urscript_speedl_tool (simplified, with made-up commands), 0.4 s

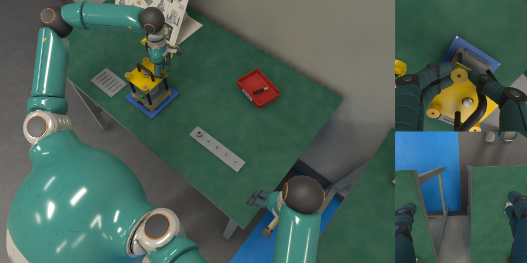R 184 764 138, 0 100 1, -76 -1 65, 126, tips 0 -75 146, 12 74 147, -12 74 147. L -144 815 662, 0 100 1, -22 1 -98, 20, tips 0 18 145, 12 -19 146, -12 -18 146. Base. Camera 968, -2 89 46, 100 2 0

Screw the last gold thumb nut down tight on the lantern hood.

right: speedl(in_tool([0.000, 0.000, 0.000, 0.00, 0.00, 0.00]), a=5)
right: rq_move(0)
right: set_thumb([0.000, 0.000, 0.000])
right: set_index([0.000, 0.000, 0.000])
right: set_middle([0.000, 0.000, 0.000])
left: speedl(in_tool([0.004, -0.002, 0.000, -0.01, -0.01, -2.07]), a=5)
left: rq_move(214)
left: set_thumb([0.000, 0.000, 0.000])
left: set_index([0.000, 0.000, 0.000])
left: set_middle([0.000, -0.003, -0.001])
set_base([0.000, 0.000, 0.000])
